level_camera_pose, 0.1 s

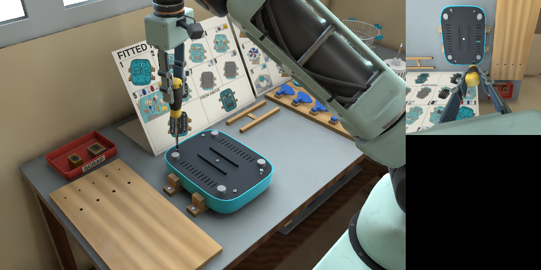R -73 452 792, 0 100 1, -53 0 -85, 31. Base. Camera 1469, -1 59 81, 100 1 0
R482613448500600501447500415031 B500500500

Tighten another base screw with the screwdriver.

R482612448500600500473500404022
